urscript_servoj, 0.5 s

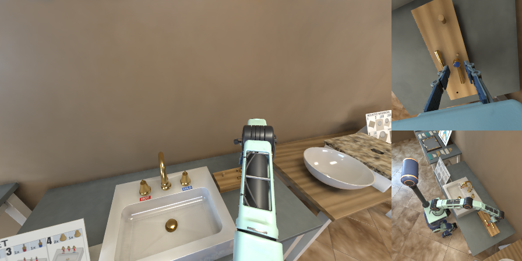R joints 32 63 -10 52 12 69 -128, 571 -370 114, -1 7 -100, 100 -6 -1, 44. Torso joints 321. Base. Camera 7 110 762, 83 -24 -51, -28 -96 0
servoj([0.5505, 1.1058, -0.1671, 0.9012, 0.2152, 1.1980, -2.2257])
rq_move(173)
set_torso([0.321])
set_base([0.000, 0.000, 0.0000])

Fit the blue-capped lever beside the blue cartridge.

servoj([0.5575, 1.1426, -0.1530, 0.9116, 0.2128, 1.1474, -2.2538])
set_base([0.000, 0.000, 0.0001])
